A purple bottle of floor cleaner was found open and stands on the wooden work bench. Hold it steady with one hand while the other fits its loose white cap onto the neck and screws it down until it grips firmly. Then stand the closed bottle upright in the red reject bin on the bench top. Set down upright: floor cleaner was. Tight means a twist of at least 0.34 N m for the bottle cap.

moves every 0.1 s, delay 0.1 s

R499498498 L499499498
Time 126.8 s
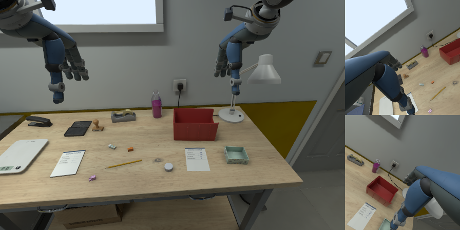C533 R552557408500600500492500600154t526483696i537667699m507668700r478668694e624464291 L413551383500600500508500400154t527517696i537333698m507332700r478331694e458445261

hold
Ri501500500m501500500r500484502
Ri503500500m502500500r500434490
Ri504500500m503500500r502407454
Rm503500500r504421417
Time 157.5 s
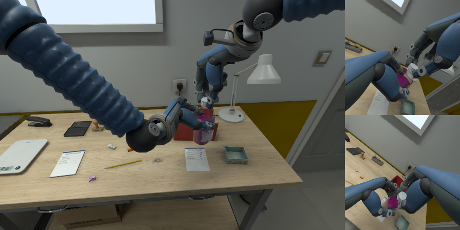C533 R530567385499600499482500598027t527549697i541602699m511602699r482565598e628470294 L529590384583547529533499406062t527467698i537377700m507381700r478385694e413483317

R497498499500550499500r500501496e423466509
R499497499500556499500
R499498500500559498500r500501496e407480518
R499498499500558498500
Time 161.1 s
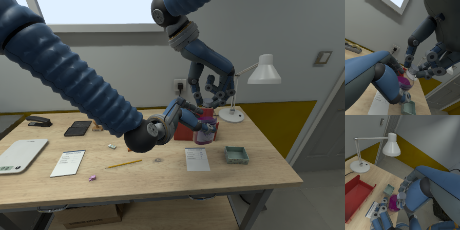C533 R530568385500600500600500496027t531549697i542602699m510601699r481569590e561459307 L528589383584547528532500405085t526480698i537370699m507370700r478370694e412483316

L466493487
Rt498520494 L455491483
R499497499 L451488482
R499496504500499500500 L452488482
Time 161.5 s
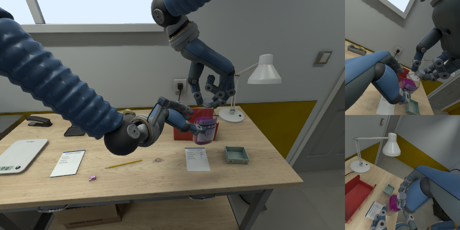C533 R530568385500600500600500496027t529549697i542602699m510602699r481569590e561459307 L516587379584547529532501405085t526480698i537370699m507370700r478370694e403481313

R499494511500498500500 L459488485
R500492524500495500500e496515516 L470491489
R500490536501492500500e495519521 L482493493
R500489550501489500500e493524525 L492496496
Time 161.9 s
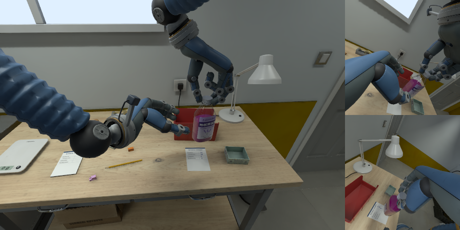C533 R530566391500600499600500499027t528549697i542602699m510602699r481569590e561461309 L502583375584546529532501405085t526480698i537370699m507370700r478369694e388478306

R500487559501488500500t500521494m500488495e489528528
R500487564501487500500t500524493i498489497m500486495e486533530
R500490565502486501500t500528491i498489496m500483493e485535530
R499495565503486501500t500530490i498488496m500482493e484539530
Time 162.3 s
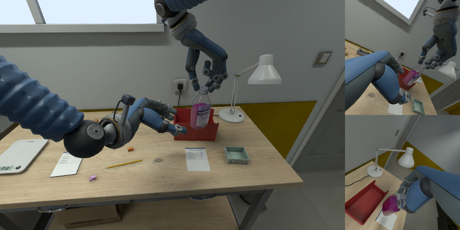C533 R530563411500600497599500514026t528549697i541599698m510604700r481569590e558469317 L501583374584547528532500405085t526480698i537370699m507370700r478369694e385478304

R499498563504486501500e483542530
R499500557504488500500e482544528
R500500547504489500500
R500500533504492500500
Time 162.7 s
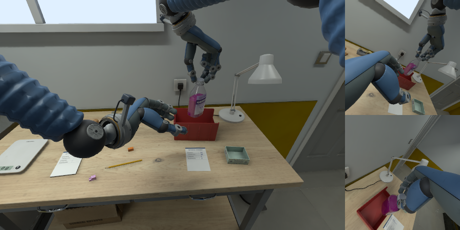C533 R529563433500600497596501529026t528549697i541599698m510604700r481569590e552483327 L501583374584547528532500405085t526480698i537370699m507370700r478369694e385478303

R500498520504495500500
R500497508
hold
R501496499
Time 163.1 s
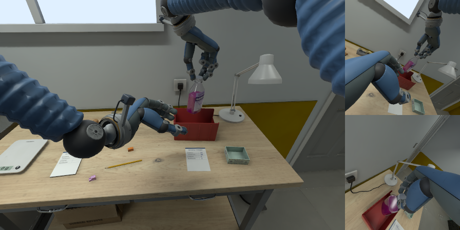C533 R529564441500600498594500535026t528549697i541599698m510604700r481569590e549490330 L501583374584547528532500405085t526480698i537370699m507370700r478369694e385477303

R501496499502499500500
Rt499529491i498489497
R501498498
hold
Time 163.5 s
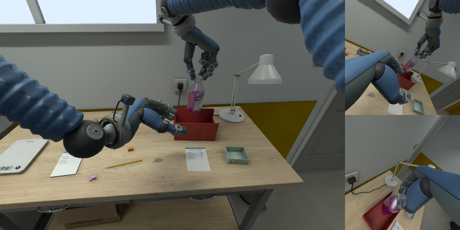C533 R529563442500600500594500535026t527549697i541599698m510604700r481569590e550488330 L501583374584547528532500405085t526480698i537370699m507370700r478369694e385478303

hold
hold
hold
L502498499
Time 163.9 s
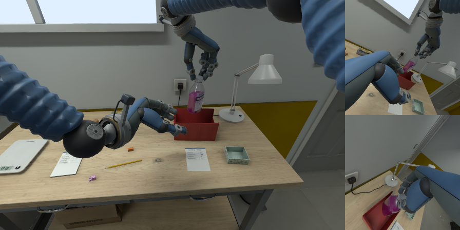C533 R529564441500600500594500535026t526549697i541599699m510604700r481569590e550488330 L501583374584547528532500405085t526480698i537370699m507370700r478369694e385478303

hold
hold
L502499499
hold
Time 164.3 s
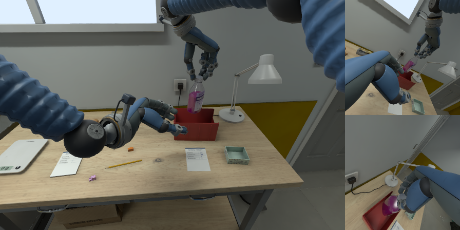C533 R529564441500600500594500535026t526549697i541599699m510604700r481569590e550488330 L501583374584547528532500405085t526480698i537370699m507370700r478369694e385478303

hold
hold
hold
R501502498500501500500
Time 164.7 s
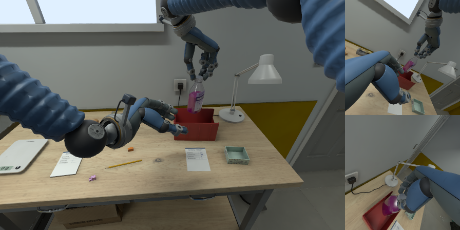C533 R529564441500600500594500535026t526549697i541599699m510604700r481569590e550488330 L502583374584547528532500405085t526480698i537370699m507370700r478369694e385478304

R500508498
R500521498
R500533499
R500544499
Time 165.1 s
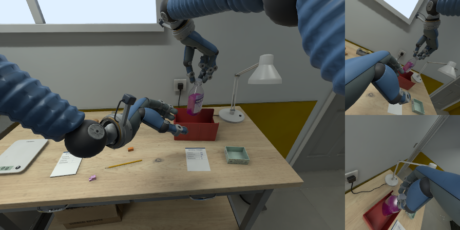C533 R529569441500600500594500534026t526549697i541599699m510604700r481569590e550490330 L502583374584547528532500405085t526480698i537370699m507370700r478369694e385478304

R500550499e499529515
R499551498
R499549498
R499541498
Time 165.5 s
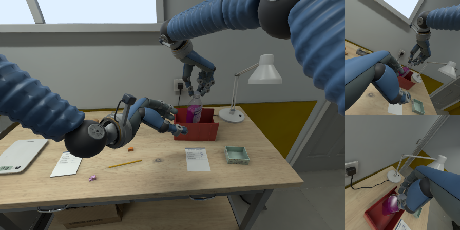C533 R528587442501600500594500535026t526549697i541599699m510604700r481569590e550495333 L502583374584547528532500405085t526480698i537370699m507370700r478369694e385478304

R499531498501499501500
R500520498
R501512498
R502506498500500500500
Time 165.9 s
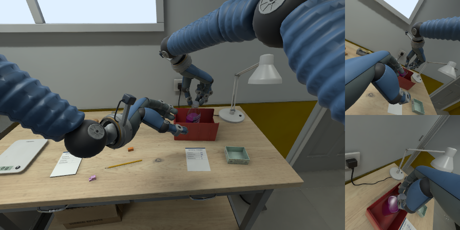C533 R528600442500600500594500535026t526549697i541599699m510604700r481569590e550499335 L502583374584547528532500405085t526480698i537370699m507370700r478369694e385478304

R501503498
hold
hold
R501497498
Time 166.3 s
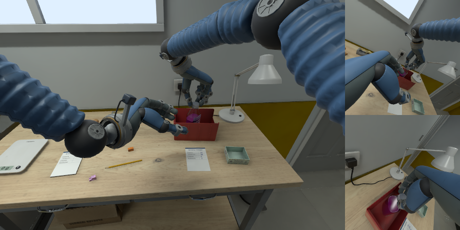C533 R528600442500600501594500535026t526549697i541599699m510604700r481569590e550500336 L502583374584547528532500405085t526480698i537370699m507370700r478369694e385478304

hold
Rt499529491i499490497m500481492
hold
R501497497
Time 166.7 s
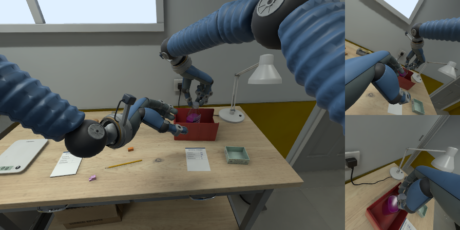C533 R528600442500600500594500535026t526549697i542598698m511604700r481569590e550500336 L502583374584547528532500405085t526480698i537370699m507370700r478369694e385478304

hold
R501497498
hold
hold
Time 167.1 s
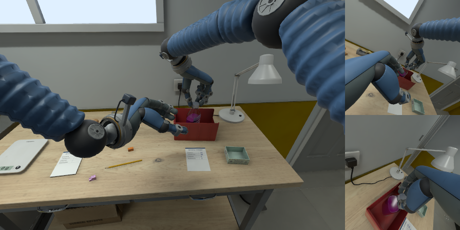C533 R528600442500600500594500535026t525549697i542598698m511604700r481569590e550500336 L502583374584547528532500405085t526480698i537370699m507370700r478369694e385478304

R501498498t500515496i499496499m500490496
Rt501500500i500500501m500499500
Rt500499500i500501500m500501500
Rt500498500i500502500m500502500
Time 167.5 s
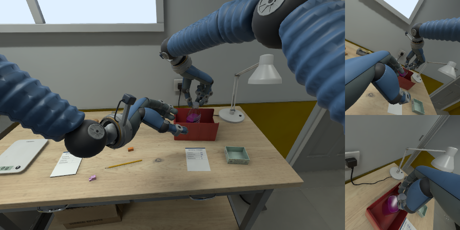C533 R528600442500600500594500535030t526547698i542599699m511605700r481569590e550500336 L502583374584547528532500405085t526480698i537370699m507370700r478369694e385478304

Rt499497499i500504499m500504499
Rt500492500i500509500m500507500r500498504
Rt500490500i499513500m500508499r500498508
R501499498t501492501i499509501m500504500r500498508
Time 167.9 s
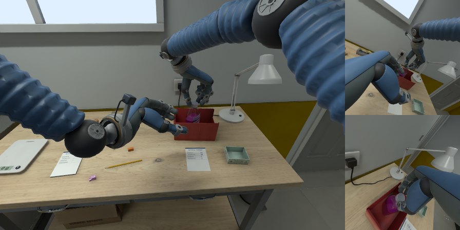C533 R528600442500600500594500535042t525541698i542606699m511611700r481568592e550500336 L502583374584547528532500405085t526480698i537370699m507370700r478369694e385478304

Rt501497500i500504501r501499509
Rm500499500r501498508
R501498499r501498507
R500496498
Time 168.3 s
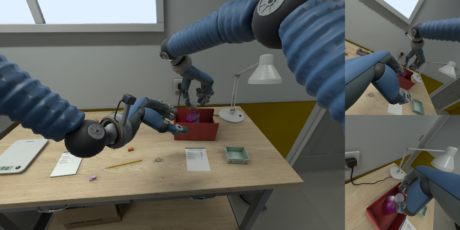C533 R528600442500600500594500535050t526537698i542613700m511613699r482565605e550500336 L502583374584547528532500405085t526480698i537370699m507370700r478369694e385478304

R500488498
R501475496
R503462491
R504455483
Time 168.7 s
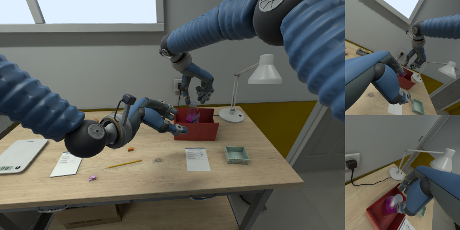C533 R528593441500600500594500535050t526537698i542612700m511613699r482565606e550496334 L502583374584547528532500405085t526480698i537370699m507370700r478369694e385478304

R506453472e512472487
R508454462
R509458457
R509463458
